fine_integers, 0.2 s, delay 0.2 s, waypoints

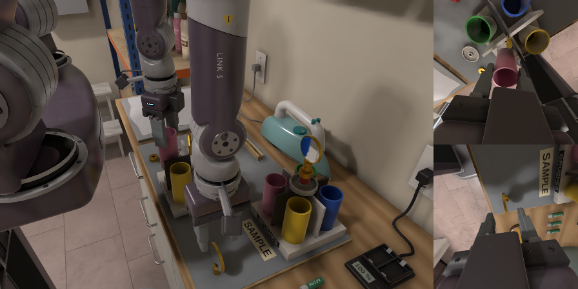R 289 -238 1004, -1 0 -100, 100 -3 -1, 46. L 286 41 1052, -1 1 -100, -72 -70 0, 47. Base. Camera 152 -543 1439, 34 74 -58, 91 -42 -1
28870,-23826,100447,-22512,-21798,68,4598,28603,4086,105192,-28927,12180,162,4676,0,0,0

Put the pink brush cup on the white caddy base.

28790,-23751,100374,-22508,-21794,77,4598,28603,4086,103192,-28950,12046,149,3692,60,1,5
